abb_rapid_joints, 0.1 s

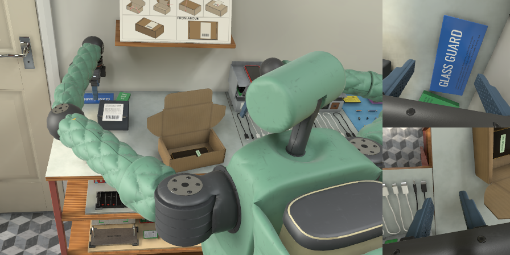R joints 83 64 -82 131 86 -79 67, 612 -233 151, 14 20 -97, 0 98 21, 40. L joints 80 25 -75 50 76 -90 -80, 1057 262 57, 2 -1 -100, 97 -25 2, 94. Torso joints 624. Base. Camera -481 509 1062, 72 -33 -61, -36 -93 8
T_ROB_R: MoveAbsJ [83.3,64.4,-81.6,130.8,86.2,-79.4,67.0], vmax, fine, tool0;
T_ROB_R: g_MoveTo 40.4;
T_ROB_L: MoveAbsJ [79.5,24.6,-75.4,50.0,75.8,-89.7,-80.4], vmax, fine, tool0;
T_ROB_L: g_MoveTo 93.7;
Set_torso [624.1];
Set_base [0.0,0.0,0.0];

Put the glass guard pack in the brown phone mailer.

T_ROB_R: MoveAbsJ [83.3,64.4,-81.6,130.8,86.1,-79.4,67.1], vmax, fine, tool0;
T_ROB_L: MoveAbsJ [79.4,24.5,-75.4,50.0,75.7,-89.6,-80.3], vmax, fine, tool0;
